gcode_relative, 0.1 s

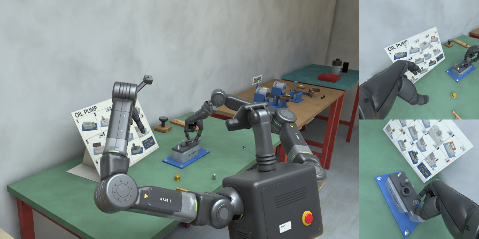R 636 -46 88, 0 -1 -100, 61 80 -1, 10, tips 15 29 124, 15 65 125, 7 43 73, -10 40 64, -22 39 57. L 458 331 260, 8 -50 -86, -99 -17 1, 70, tips 15 -4 125, 24 -89 126, 6 -89 126, -10 -40 66, -22 -39 60. Base. Camera -636 844 714, 80 -51 -33, -52 -85 5

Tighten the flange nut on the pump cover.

T1 G91 G1 X0.2 Y0.8 Z-1.2 A-0.3 B-0.5 C10.3 S9.8
T2 G91 G1 X0.0 Y0.0 Z0.0 A0.0 B0.0 C0.0 S70.2
